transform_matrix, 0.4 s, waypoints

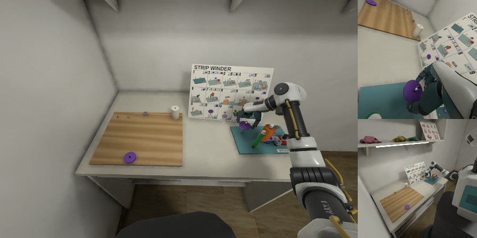R 510 -406 86, -9 7 -99, 68 74 -1, 36, tips 14 8 124, 15 74 126, 6 45 64, -10 42 57, -22 41 52. Base. Head -8 43. Camera 101 -17 598, 68 -10 -72, -14 -99 0
matrix: -0.731 0.676 -0.091 0.510 0.673 0.737 0.070 -0.406 0.114 -0.011 -0.993 0.086; gripper: 0.036; thumb: 0.014 0.008 0.124; index: 0.015 0.074 0.126; middle: 0.006 0.045 0.064; ring: -0.010 0.042 0.057; little: -0.022 0.041 0.052
base: 0.000 0.000 0.000
head: -0.141 0.752

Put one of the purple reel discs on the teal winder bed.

matrix: -0.695 0.674 -0.251 0.511 0.639 0.739 0.213 -0.407 0.329 -0.012 -0.944 0.051; gripper: 0.021; thumb: 0.016 0.016 0.124; index: 0.015 0.066 0.124
